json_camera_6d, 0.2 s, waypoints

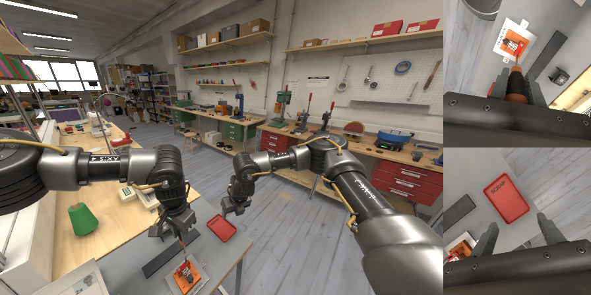R 46 288 644, -11 75 65, 93 -15 34, 69. L -134 289 482, 1 91 41, -87 -20 46, 29. Base. Camera 672, 0 -91 -41
{"right": {"position": [0.046, 0.288, 0.644], "rotation": [-0.352, -0.642, 0.681, 0.929, -0.153, 0.336], "gripper": 0.069}, "left": {"position": [-0.134, 0.289, 0.482], "rotation": [-0.500, 0.363, -0.787, -0.866, -0.198, 0.459], "gripper": 0.029}, "base": [0.000, 0.000, 0.000]}

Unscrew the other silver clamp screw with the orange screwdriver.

{"right": {"position": [0.045, 0.288, 0.642], "rotation": [-0.353, -0.643, 0.680, 0.929, -0.155, 0.335], "gripper": 0.069}, "left": {"position": [-0.149, 0.294, 0.466], "rotation": [-0.763, 0.261, -0.591, -0.646, -0.309, 0.698], "gripper": 0.000}, "base": [0.000, 0.000, 0.000]}
